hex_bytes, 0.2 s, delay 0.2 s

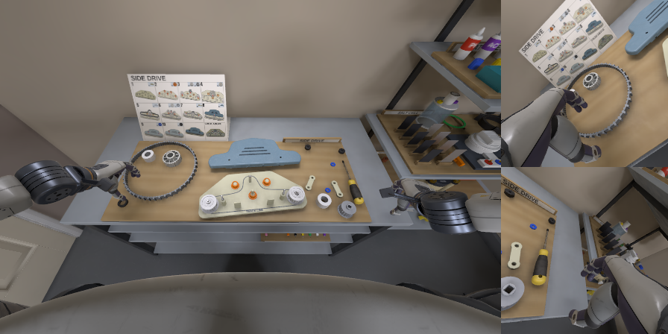R 465 543 254, 14 99 5, 43 -11 90, 63, tips 15 8 124, 24 86 125, 6 86 125, -10 40 66, -22 39 60. L -400 525 301, 0 100 1, -10 1 -100, 72, tips 15 -4 124, 24 -90 126, 7 -90 126, -10 -40 66, -21 -39 59. Base. Head 0 54. Camera 675, 0 81 58, 100 0 0

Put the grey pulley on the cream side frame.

8157A685482781981F56D80080080080080080080080080080080080080080080080080080080080080040D800800800800800800800800800800800800800800800800800800800800
